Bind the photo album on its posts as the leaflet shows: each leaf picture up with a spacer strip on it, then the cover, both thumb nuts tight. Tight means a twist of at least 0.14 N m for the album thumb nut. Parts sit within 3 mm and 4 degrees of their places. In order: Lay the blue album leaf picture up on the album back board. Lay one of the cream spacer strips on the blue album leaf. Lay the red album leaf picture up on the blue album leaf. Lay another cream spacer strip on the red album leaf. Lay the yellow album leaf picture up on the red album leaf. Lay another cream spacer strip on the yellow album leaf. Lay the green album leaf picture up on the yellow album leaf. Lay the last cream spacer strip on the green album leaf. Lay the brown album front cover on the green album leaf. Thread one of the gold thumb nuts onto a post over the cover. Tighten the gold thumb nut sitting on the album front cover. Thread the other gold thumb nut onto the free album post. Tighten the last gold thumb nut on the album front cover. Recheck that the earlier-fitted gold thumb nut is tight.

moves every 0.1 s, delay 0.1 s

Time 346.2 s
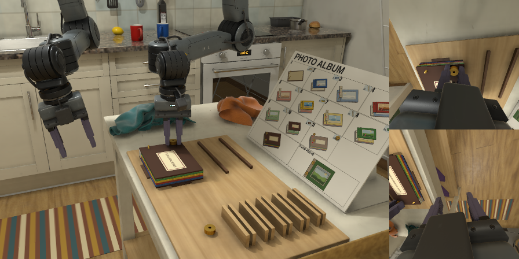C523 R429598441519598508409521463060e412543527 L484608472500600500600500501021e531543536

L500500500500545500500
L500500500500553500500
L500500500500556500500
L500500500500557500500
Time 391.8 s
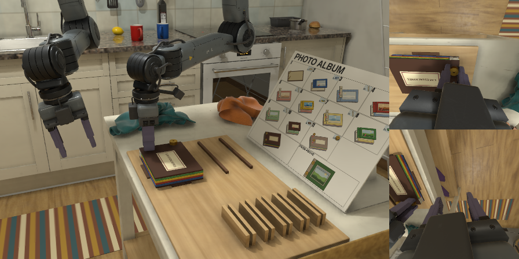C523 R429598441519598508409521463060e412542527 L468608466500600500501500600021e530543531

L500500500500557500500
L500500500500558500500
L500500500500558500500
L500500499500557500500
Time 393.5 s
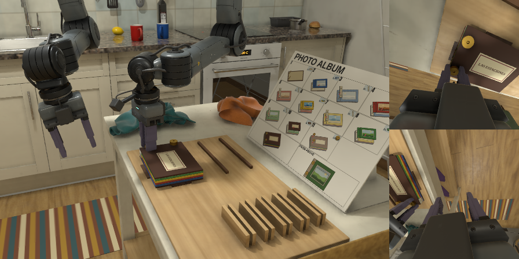C523 R429598441519598508409521463060e412542527 L468608466500600500553500415021e524544523

hold
hold
hold
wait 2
L500494500
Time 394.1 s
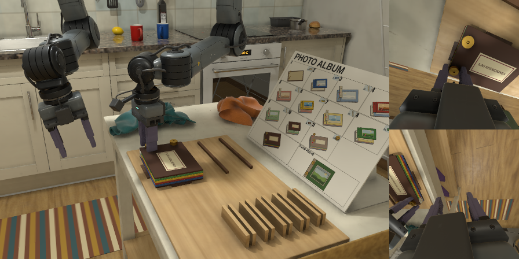C523 R429598441519598508409521463060e412542527 L468608466500600500553500415030e524544523

L500488500500498500500
L502491502500489500500
L506497502500478500500
L512499504500469499500
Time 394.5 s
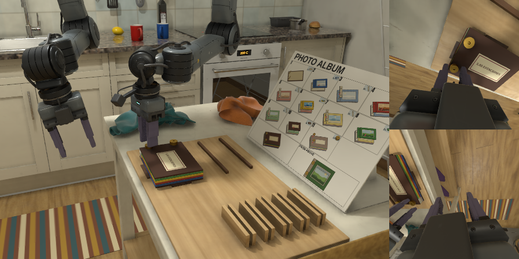C523 R429598441519598508409521463060e412542527 L469605466500600500567501425030e520544529

L517499507500463500500
L520499509499461500500
L523498509500461500500
L522498508500462500500
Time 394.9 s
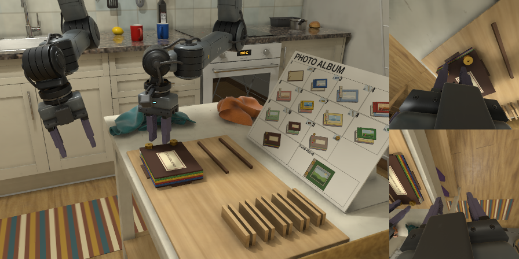C523 R429598441519598508409521463060e412542527 L478604470500600500597500475030e527543537

L518499507500462500500
L513499505500467500500
L507499503500474500500
L503500501500486499500
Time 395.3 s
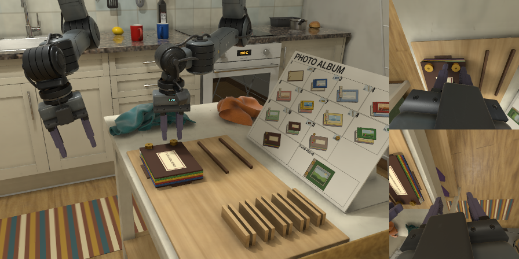C523 R429598441519598508409521463060e412542527 L483604472499600500598500521030e530541543

L501500500500496499500
hold
hold
L500502500
L500504500
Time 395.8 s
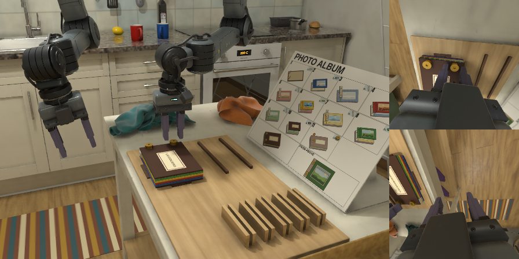C523 R429598441519598508409521463060e412542527 L484604472500600500596500529030e532541543

L501507500
L501509499
L501508499
L501506500
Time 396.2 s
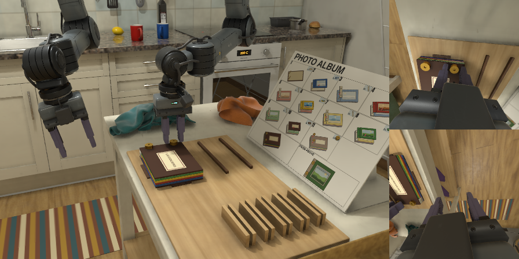C523 R429598441519598508409521463060e412542527 L484607472500600500596500528030e535541541

hold
L500501500
L499500500499500500470
L500500500
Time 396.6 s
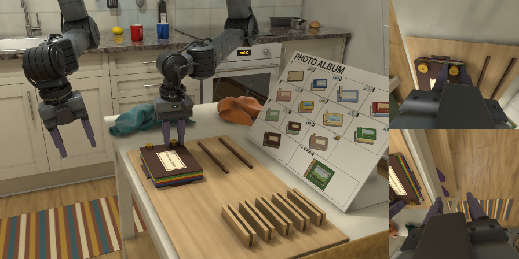C523 R429598441519598508409521463060e412542527 L484608472500600500596500528030e536541540

hold
hold
hold
hold
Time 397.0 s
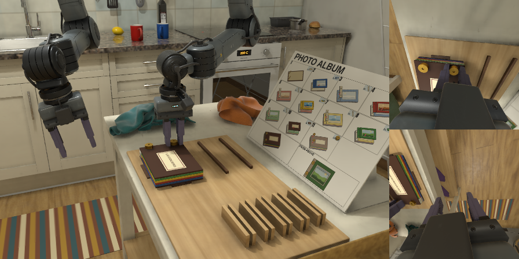C523 R429598441519598508409521463060e412542527 L484608472500600499596500528022e537541540

hold
hold
L500500500501514500500
L500500500501530500500
L500500500500541500500
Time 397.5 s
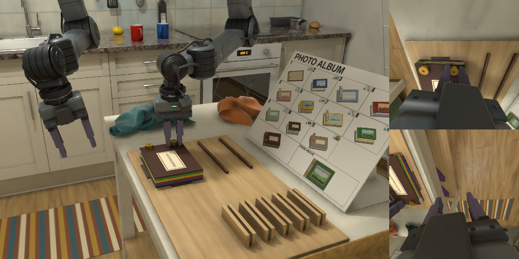C523 R429598441519598508409521463060e412542527 L484608472500600500600500507021e535541540

L500500500500549500500
L500500500500552500500e495503492
L500500500500551500500
L500500500501544500500
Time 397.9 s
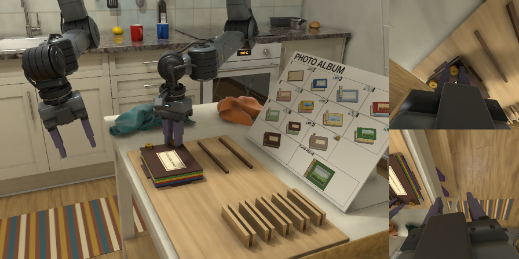C523 R429598441519598508409521463060e412543527 L484608472500600499577500437022e534542535

L500500499501535500500e495501496
L500501499500520500500
hold
hold
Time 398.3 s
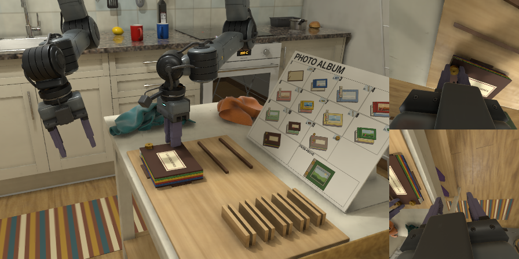C523 R429598441519598508409521463060e412542527 L484608472499600500552500414021e534542534

hold
L501500500500499499510
hold
hold
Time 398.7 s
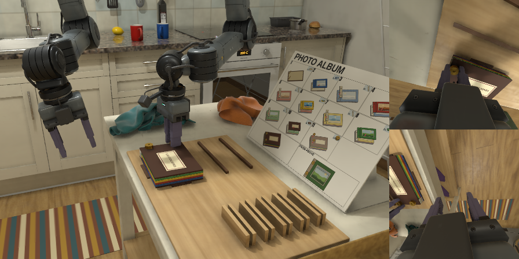C523 R429598441519598508409521463060e412542527 L484608472500600500552500415021e533542534

hold
hold
hold
L500500500
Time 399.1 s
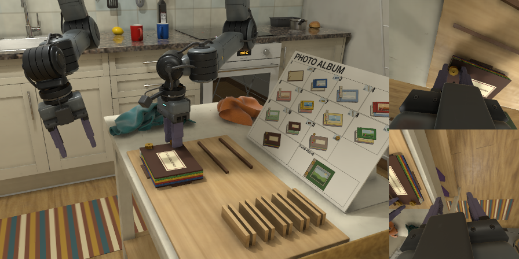C523 R429598441519598508409521463060e412542527 L484608472500600500552500415031e533542534

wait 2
L499496500
L499490499
L498483496498500502500e475499520
L498477490496500503529e476498519
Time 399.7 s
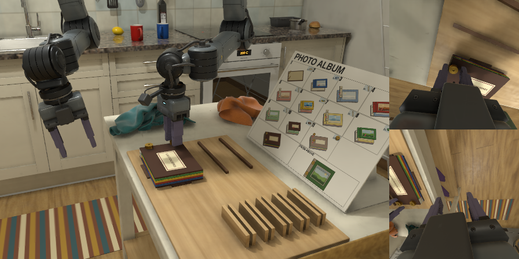C523 R429598441519598508409521463060e412542527 L484605472500600499552500415031e526542539

L499471479492500504500e484499508
L496468469489500506500e497500496
L496470467488500507500e505502491
L497475471489500506500e508502490
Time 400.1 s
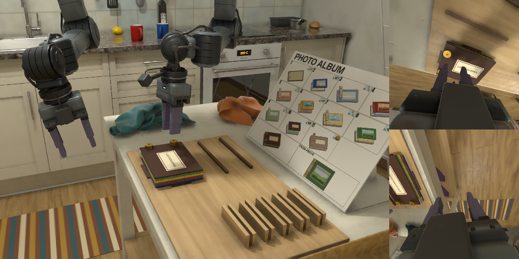C523 R429598441519598508409521463060e412542527 L483592461492599486553493415040e523542539

L498483480493500504500e508502492
L498489489496500503500e506500494
L499494495e505501496
L500499498499500501500e503501499
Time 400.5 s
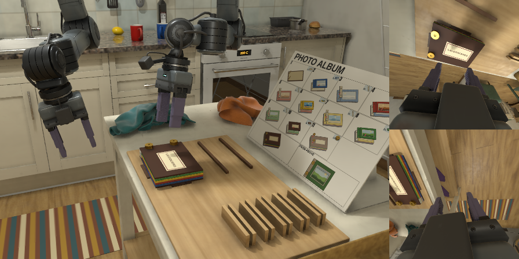C523 R429598441519598508409521463060e412542527 L482586454486596477553488416060e524543537

hold
hold
hold
hold
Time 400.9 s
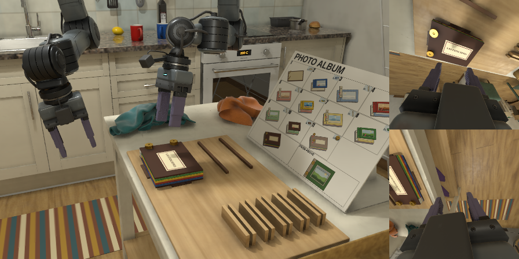C523 R429598441519598508409521463060e412543527 L482585454485596476553487416060e525543537

hold
hold
hold
hold
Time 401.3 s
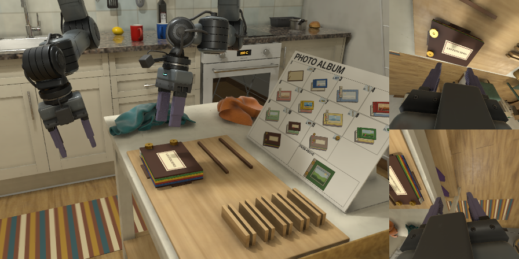C523 R429598441519598508409521463060e412543527 L482585454485596476553487416060e525543537

hold
hold
hold
hold
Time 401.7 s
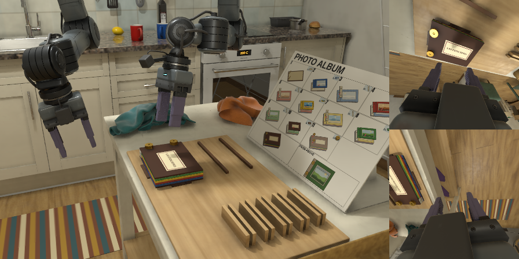C523 R429598441519598508409521463060e412543527 L482585454485596476553487416060e525543537

done
